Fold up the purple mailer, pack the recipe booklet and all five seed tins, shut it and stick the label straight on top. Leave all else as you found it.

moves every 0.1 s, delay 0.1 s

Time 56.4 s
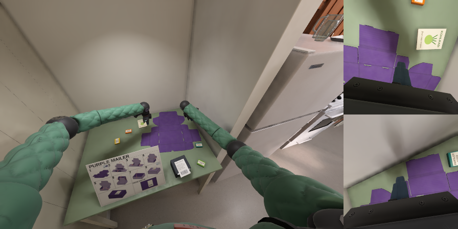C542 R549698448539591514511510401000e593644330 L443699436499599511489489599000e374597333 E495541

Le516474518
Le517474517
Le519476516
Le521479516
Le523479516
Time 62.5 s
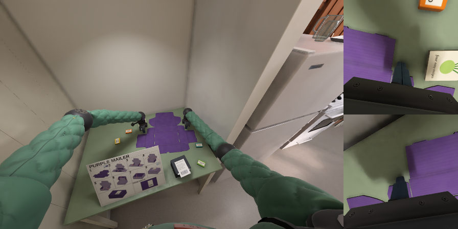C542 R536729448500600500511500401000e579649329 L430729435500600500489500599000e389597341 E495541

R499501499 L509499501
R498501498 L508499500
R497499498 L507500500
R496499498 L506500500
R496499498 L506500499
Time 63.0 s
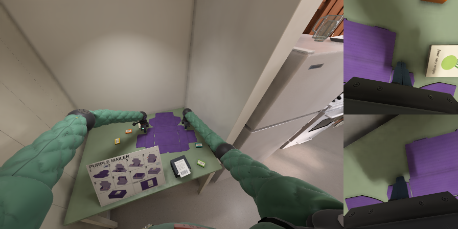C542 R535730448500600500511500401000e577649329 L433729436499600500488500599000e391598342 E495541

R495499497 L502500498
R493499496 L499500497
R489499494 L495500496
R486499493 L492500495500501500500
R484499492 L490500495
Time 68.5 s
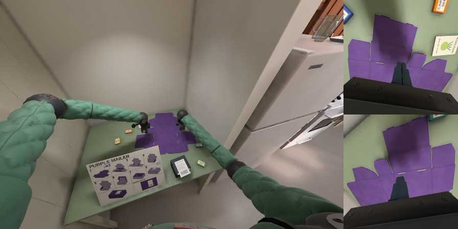C542 R523706419499599514510514401000e595664306 L440706411499599514490486599000e366574335 E495541

R530517454493500500500 L482516449493500499500e483510487
R527525457492500499500 L484523452493500500500e484524484
R524531459492500499500 L485530455492500500500e485535481
R521533463493500499500 L486533460493500500500
R513522477 L493521476496500499500
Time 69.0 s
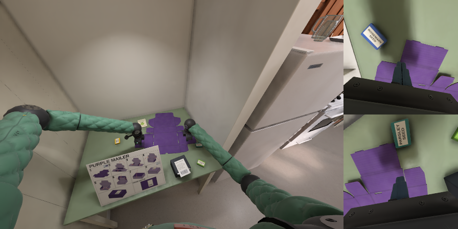C542 R536719397500600501510501400000e608668291 L431720387500600501490499600000e355583326 E495541

R505506493 L498505492
R501499499
hold
hold
hold
L501498499
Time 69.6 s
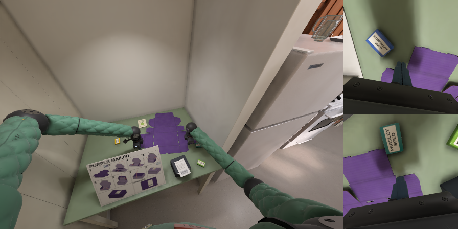C542 R537721395500600500510500400000e609669290 L430721385500600500490500600000e355584325 E495541

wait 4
R501498499 L502498499
hold
hold
R501499499
hold
R501497500 L500496500501500501500
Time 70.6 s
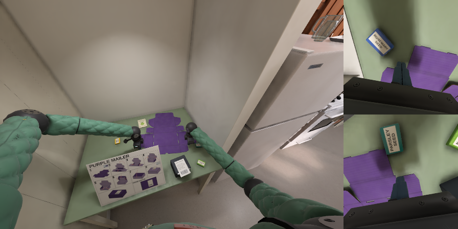C542 R538721395500600500510500400000e609669290 L431721385500600500490500600000e355584325 E495541

R501486508506500501500 L500485508506500501500
R500476518511500501500 L500475519511500501500
R500479531509500501500 L500479532510500501500
R500489542505500501500 L500490542e519500515
R500497548 L500497547e527505520
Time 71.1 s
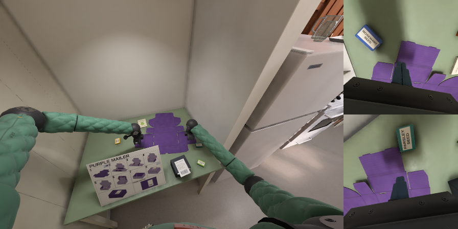C542 R537714409499599512510512401000e608666296 L430714398499599512490488599000e356581327 E495541

R500499548 L500498549e528508519
R500499547 L500499547e528512517
R499497546 L499497546e530513517
R500498544500500500500 L499498545e534516518
R500502542498500500500 L500502543499500500500e539522518
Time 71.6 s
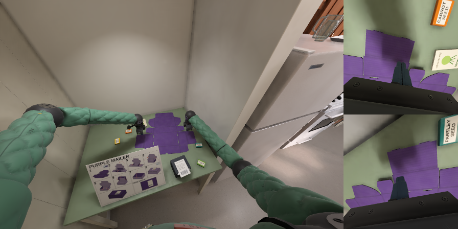C542 R537715433498599511510512401000e596658313 L430715423499599511490489599000e369584334 E495541

R500513534493500499500 L500513535493500500500
R499521522490500499500 L500522523489500499500
R500516511492500499500 L501517511
L500504501498500500500
hold
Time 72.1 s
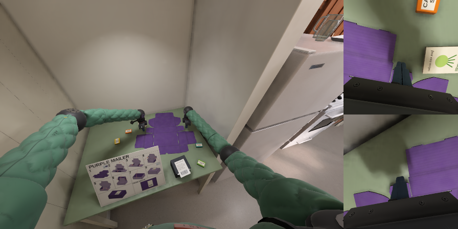C542 R537722443500600499510499400000e584650325 L430722434500600499490501600000e383594338 E495541

R501496497
hold
hold
hold
R500499500
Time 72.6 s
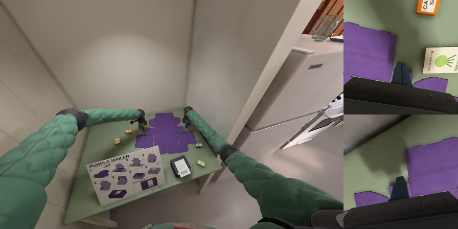C542 R537722444500600499510499400000e583650327 L430722435500600500490500600000e383595339 E495541

hold
hold
hold
hold
R500498498
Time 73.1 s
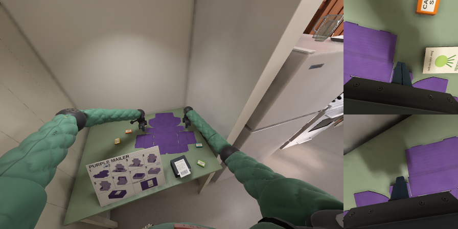C542 R537721444500600500510500400000e584650326 L430721434500600500490500600000e383594339 E495541

R500498498 L500498498
hold
hold
hold
R500507499500496500500 L500505499500505500500
R500515498501492500500 L501513499500510500500
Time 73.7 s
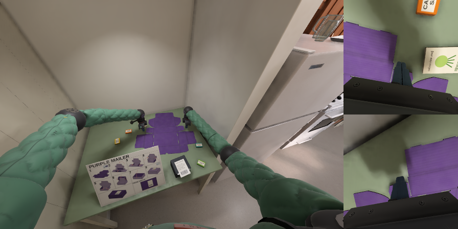C542 R537722444500600500510500401000e584650326 L430722434500600500491500600000e383595339 E495541

R499515498501493500500 L501515499500508500500
R500510499 L501509499
R499505499 L501505498
R499503498 L501503499
R499502498 L502501499
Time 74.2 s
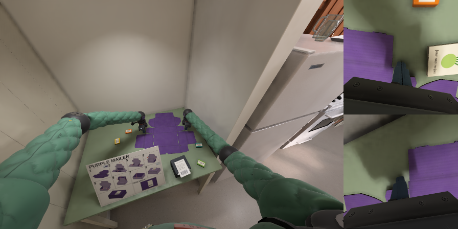C542 R536728444500600500518500402000e582651326 L430728434500600499500501600000e386600338 E495541

R498501499 L503500499
R496500499 L504500499e519509505
R495500499 L505500499
R495499499 L507499499
R494499498 L507499499
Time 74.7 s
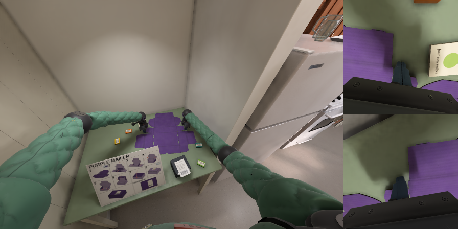C542 R535729444500600500518500402000e581651327 L431729435500600500500500600000e388599340 E495541

L505499500
hold
R499498499 L502498499
R499497499 L502496499502500500500
R499496499505500502500 L502495500507500500500
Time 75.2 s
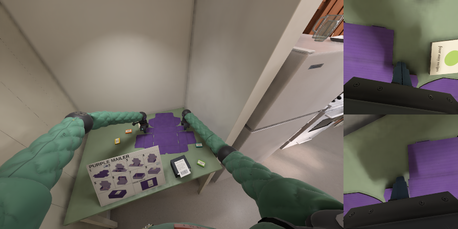C542 R534729444500600500518500402000e580651326 L432729434500600500500500600000e388599340 E495541

R499495499511500503500 L502495500512500500500
R499496498515501503500 L501495498515499500500
R500495498515503502500 L502495497515497500500
R500496498510507501500 L502495498510493500500e503500502
R500496499504510501500 L502495500503490500500
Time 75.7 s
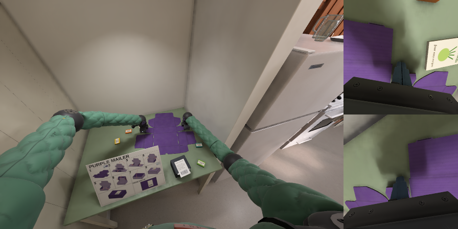C542 R533728444498598522512522403000e588658317 L433727435499597523494477597000e380594338 E495541

R499494500501508501500 L502494500500493500500
R499492500 L502492499
R498489499499501500500 L502489499499499500500
R498488498498500500500 L503487498498500500500
R499491498 L502490498
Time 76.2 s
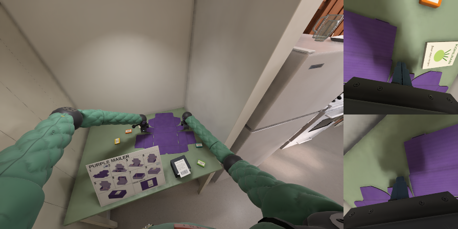C542 R532724443499598521505521402000e588658316 L434723435497598521488479597000e379591338 E495541

R500495499
hold
hold
hold
hold
L501499499
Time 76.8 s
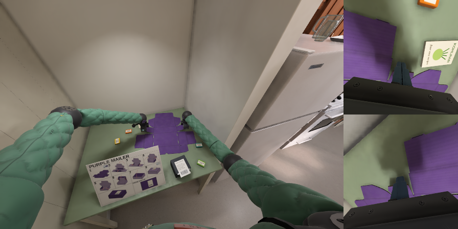C542 R532723444499598521505521402000e588658317 L434723435497598521488479597000e379591339 E495541

R500499500
hold
hold
hold
R494490498498499500500 L506490499498501499500
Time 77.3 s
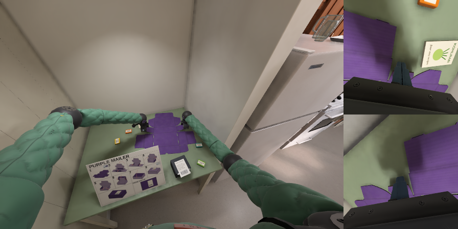C542 R532723444499598521505521402000e587658317 L434723435497598521488479597000e379591339 E495541

R489482498496498500500 L512482500496501499500
R483479498495497500500 L517480501496502499500
R480482497495497500500 L522483501496502500500e521501509
R472485496 L529485501496502500500e528503512
R466488496497500500500 L535488502497501500500e532506513
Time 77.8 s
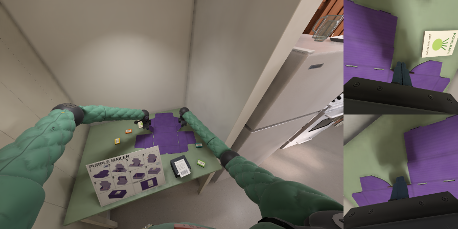C542 R523715443498599514509514401000e582655322 L443715436499599514491486599000e384588342 E495541

R463494496497500499500 L538494502497500500500e536512512
R464502496497500499500 L536502502497500500500e539518510
R466511496497500500500 L534511501497500500500e543525508
R470519496497500500500 L531519501497500500500e545531505
R477527496497500500500 L524527500497500499500e545536502
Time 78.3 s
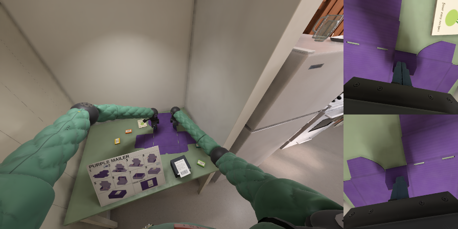C542 R504719441499600508509508401000e567653326 L462719437499600507491493599000e400593346 E495541

R486526497498500500500 L515526500
R500497498502500500500 L500498498502500500500
R513465497506500501500 L488466495506500501500
R525450494509500501500 L476449491509500501500e461463499
R530456488509500501500 L473453483510500501500
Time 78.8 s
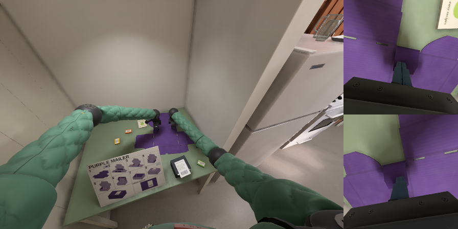C542 R506713439499599513509513401000e573655322 L461714435499599513491487599000e394587345 E495541

R534468478506500501500 L471466472
R537480468 L470480462502500500500
R535494460498500500500 L473495455498500500500e468493485
R532503456495500499500 L476503451495500500500e474497486
R530508454493500499500 L479507449493500500500e476502485
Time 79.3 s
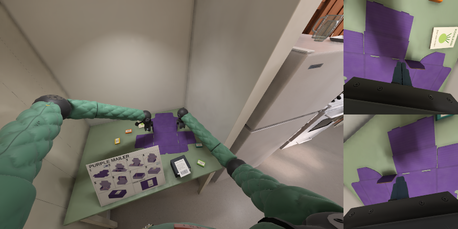C542 R523705423499599516509516402000e595662309 L446705416499599516491483598000e371575338 E495541

R530510453493500500500 L480509449493500499500e478506485
R528516455493500500500 L482516450493500499500e483509487
R527524456493500499500 L482524451492500500500
R523530459493500499500 L485530456493500500500
R521533463493500499500 L486532461493500500500
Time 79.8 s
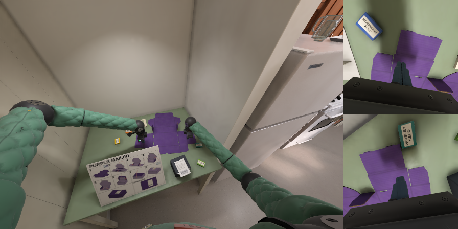C542 R538716400500600504509504401000e609667293 L436716391500600504491496600000e359579330 E495541

R512520478 L492520476
R505507492498500500500 L497507491
R501499499
hold
hold
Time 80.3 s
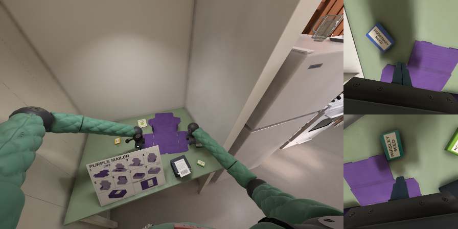C542 R541721395500600500509500400000e611668289 L434722385500600500491500600000e358583328 E495541

hold
hold
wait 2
R499499500 L499498501 B499498501
R498499501500501500500 L498498502 B498495502
R498498501 L497498503500501500500 B497493503
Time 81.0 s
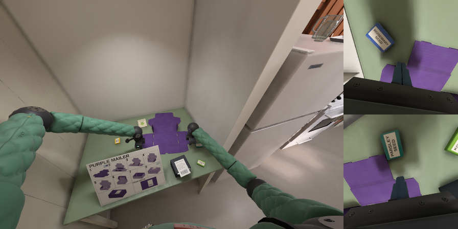C542 R541721395500600500508500400000e611668289 L434721386500600500491500600000e358582328 E495541

R497498502 L497498504e506502504 B495491504
R496498502500501500500 L496498505 B494489505
R495498502 L495498506500501500500 B494488505
R495499503500501500500 L494499507 B494487505
R494500503500501500500 L494499508500501500500 B494486506
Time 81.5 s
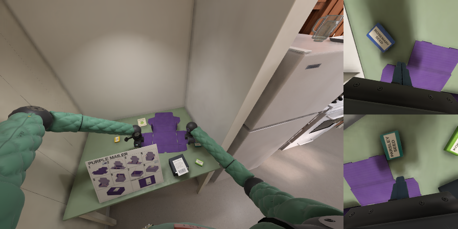C542 R538721397500600500507500400000e608668291 L430721389500600500493500600000e358582328 E495541

R494500503500501500500e486502506 L495499508500501500500 B494486506
R494499503501501500500 L494498507500501500500 B494487506
R495498502501501500500 L495498506500501500500 B494488505
R496498502500501500500 L495498505 B495490504
R497499501 L497498504501501500500 B496491504
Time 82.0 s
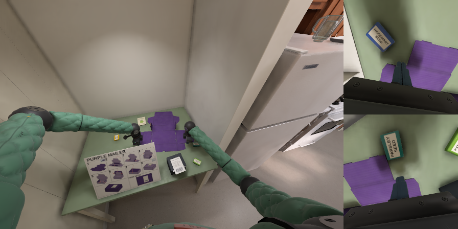C542 R535721399500600500505500400000e604669292 L427721393500600500495500600000e358582328 E495541

R497499501500501500500 L497499503 B497493503
R498499501 L498499501 B498496502
L499499500
hold
hold
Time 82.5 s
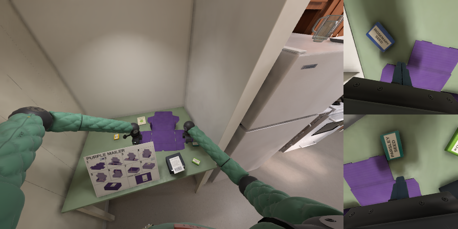C542 R534722399500600500504500400000e603669293 L426722394500600500495500600000e358583328 E495541

hold
hold
hold
Le504508501
Le500517495
Le497522491
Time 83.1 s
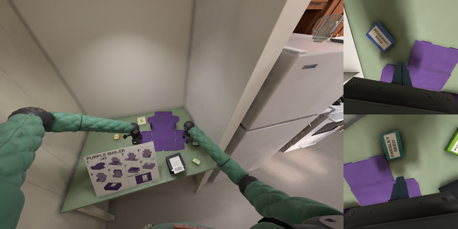C542 R534722399500600500504500400000e603669293 L427721394500600500495500600000e357585326 E495541

Le498523491
hold
hold
hold
hold
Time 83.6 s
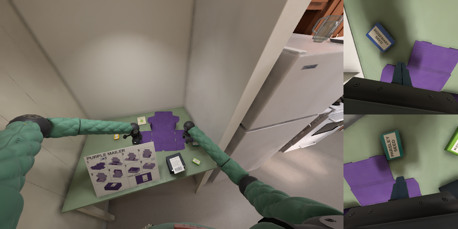C542 R534722399500600500504500400000e604669293 L427722394500600500495500600000e355589323 E495541

Re506491513
R500498499e517482521
Re520478524
Re518477523
Re517476524
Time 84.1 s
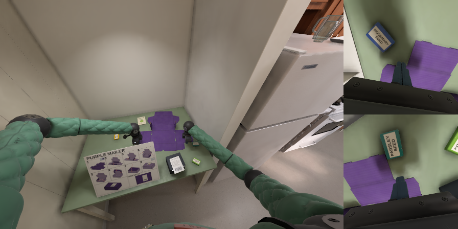C542 R534722399501600500504500400000e613661300 L427722394500600500495500600000e355589323 E495541

Re514478522
hold
R501498499
hold
hold
R500508499500495500500 L500506498500505500500
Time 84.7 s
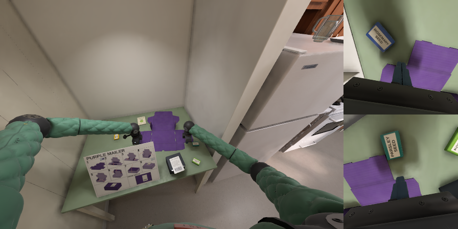C542 R534721399500600500504500400000e618655305 L427722394500600500495500600000e355589323 E495541

R500516500500490501500 L500514497500509500500
R500516500 L501514497
R500510499 L501509499500502500500
R499506498 L501505500
R499503499 L501503499
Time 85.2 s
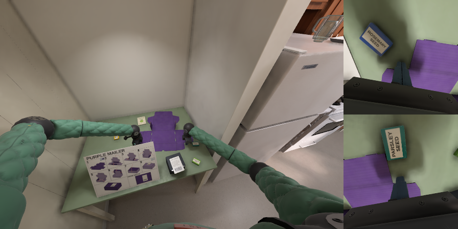C542 R533728399500600500513500401000e617656304 L427728394500600500504500600000e357593323 E495541

R499502499 L502502498
R498501499 L503501499
R496501499 L504501499
R495501499500499500500 L505500499
R495501499 L506500499
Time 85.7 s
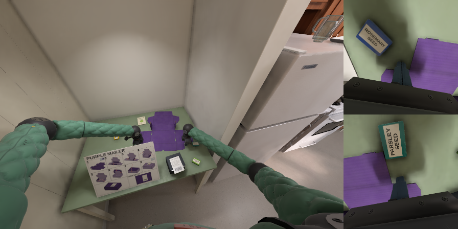C542 R532730399500600500514500401000e615656305 L428729394500600500504500600000e358594324 E495541

R494501499 L506500500
R492501500 L501500500
R490501501 L497500501500500500500
R487501501 L494500501
R486501501 L493500501
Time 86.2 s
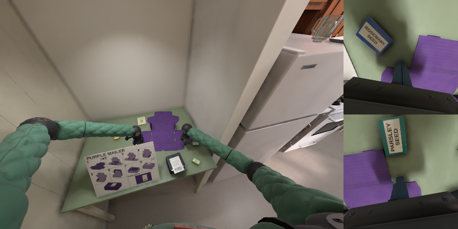C542 R530730400501600500514500401000e613657307 L427729395500600500504500600000e358594325 E495541

R488499500 L495499501
R491498499501500501500 L497497500501500500500
R494497498506500502500 L500496500506500499500
R496496498512500503500 L502495499512500499500e495499496
R497496497515500503500 L503495498515499499500e493500494
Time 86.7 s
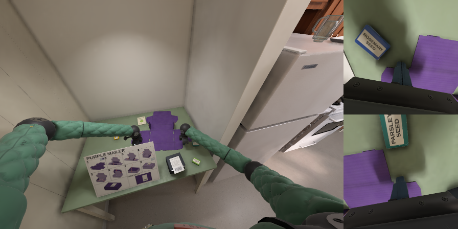C542 R528729400500600505513505401000e615657304 L425729395500600506503494600000e355593321 E495541

R498495497515502503500 L504494497515498499500
R498495498510507502500 L505495498510493499500
R497495499504510502500 L505495499504489499500
R496494500501507501500 L505494501501492499500
R496492500500503501500 L505491501
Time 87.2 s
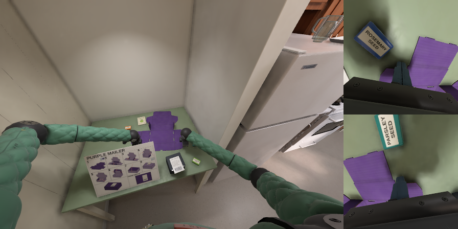C542 R527727400500597523503522403000e617660300 L425727395497597522492478597000e351594319 E495541

R495489499499501502500 L506488500499500499500
R494488498498500502500 L507487499
R495491498499499501500 L507490499
hold
hold
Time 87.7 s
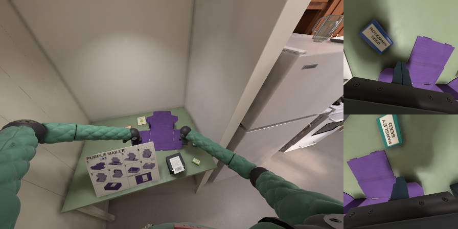C542 R526723400501598521502521402000e617659300 L426723395497598521491478597000e351592319 E495541

hold
R496497499 L506496499499500498500
R494494499499500501500 L508493499
R492491499498499502500 L510491500498501499500
R491490499497498502500 L511490500498502499500e509496510
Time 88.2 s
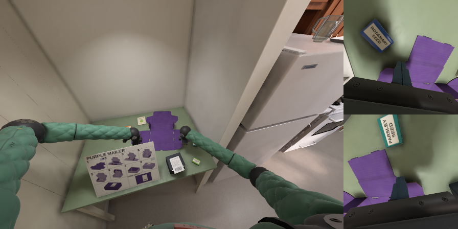C542 R526722400501598520502520402000e616659302 L427721395497598520491480598000e351591319 E495541

R489490499497498501500 L513489500497502498500
R488489499497498501500 L514488500497502498500
R486489498497498501500 L517488500497502499500
R483489498497499500500 L520488500497502499500
R475489498498499500500 L527488500
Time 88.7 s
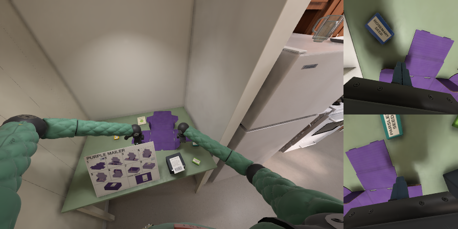C542 R520716400499599515505515401000e612658306 L433716395499599515494485599000e354588323 E495541

R467490497498500500500 L534489501498500500500
R466496497497500500500 L536496500497500500500e529505521
R467503498497500500500 L535503501497500500500
R469512498497500500500 L533512501497500500500
R470520497497500500500 L532520500497500500500
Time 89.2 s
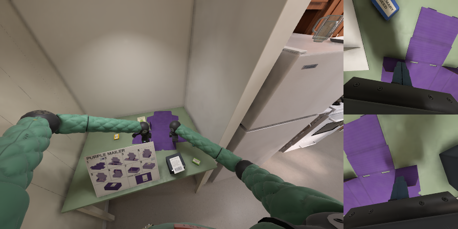C542 R502716399500600509505509401000e597660311 L450715396499600510495490599000e366591331 E495541

R478527498497500500500 L523527500497500500500
R487525498 L515528499
R501496499502500501500 L505512498e514511504
R514464501506500501500 L499493498501500500500
R525451506509501501500 L496484499502500500500
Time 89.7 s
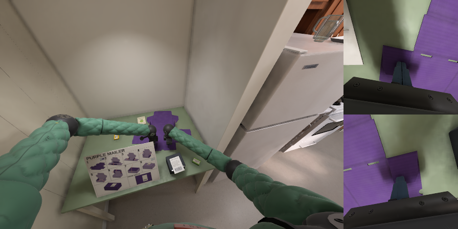C542 R496721398499600508505508400000e594661310 L459725396500600506495494600000e373596333 E495541

R529456510509502501500 L496484498503500500500
R528468513507508502500 L496483499503500500500
R523483512503515503500 L495484500502500500500
R519492509501518503500 L494485501502500500500
R516496507500519503500 L493485502503500500500
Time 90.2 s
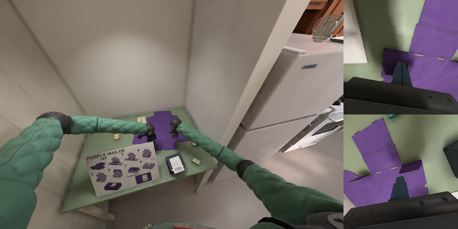C542 R508705405498598520489519403000e604659309 L456717396500599511495489599000e367592332 E495541

R513497505500519504500 L492485501503500501500
R512498504499518504500 L492485501503500501500e496491500
R512499504499519503500 L492485502503500500500
R512499504499519503500 L491486503503500500500
R511500504499519503500 L489488503503500500500
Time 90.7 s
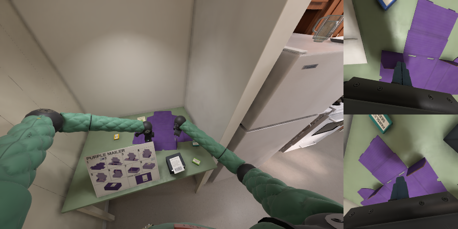C542 R515704408499598519455516412000e602663305 L451710398499599516495484599000e362587330 E495541

R511500504499518503500 L489488503503500500500
R510500504499518503500 L488490504
R511500504498519503500 L487492504501500500500
R511501503498519503500 L486493505501500500500
R511500503499518503500 L487494505
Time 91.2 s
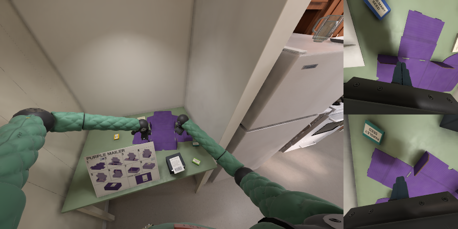C542 R522705410499599516424510436000e599666301 L444705401499598520495480598000e357584327 E495541

R511500504499518503500 L487495505
R512499505499519503500 L485497504
R511500504499519502500 L486498504499500501500e502499502
R510500503499519502500 L486499504e503499503
R511501503498518503500 L487500504498500500500e503501502
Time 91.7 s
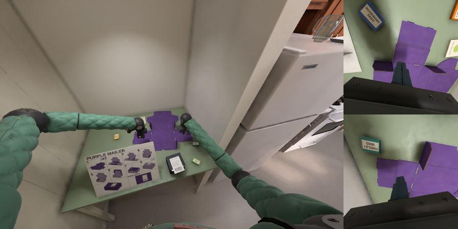C542 R527706413499599514408505462000e594669299 L437704404499598519495481598000e354582325 E495541

R512500504499518503500 L486501503
R511500504499519502500 L486500504498500500500
R510501504499519502500 L485500504498500500500
R511501504499518502500 L486500504498500500500
R511501504498519502500 L486500504498500500500
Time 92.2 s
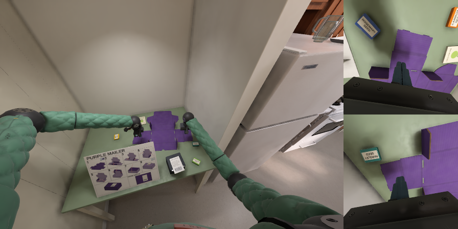C542 R532707416499599511400499496000e589671297 L429705406499599516495484599000e352582323 E495541

R510502503498519501500 L487500504
R510503503499519501500 L486500504498500500500
R510503503499519502500 L487501504
R510503504499519502500 L487500504498500500500
R510503504499518501500 L487501504e506503505
